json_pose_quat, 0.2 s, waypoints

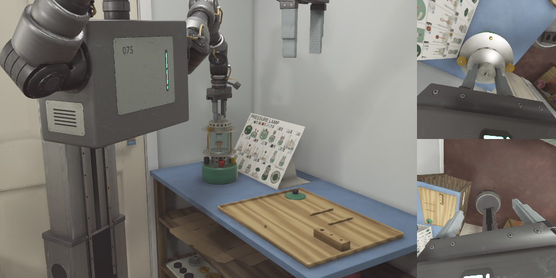R 555 -102 605, 0 0 -100, 0 -100 0, 110. L -141 803 281, 0 0 -100, -21 -98 0, 37. Base. Camera 832 -853 639, -51 83 -23, 85 52 -2
{"right": {"position": [0.555, -0.102, 0.605], "rotation": [0.001, -1.000, 0.001, 0.001], "gripper": 0.110}, "left": {"position": [-0.141, 0.803, 0.281], "rotation": [0.001, 0.994, -0.106, -0.001], "gripper": 0.037}, "base": [0.000, 0.000, 0.000]}

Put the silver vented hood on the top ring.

{"right": {"position": [0.555, -0.103, 0.605]}, "left": {"position": [-0.142, 0.803, 0.277], "gripper": 0.031}}
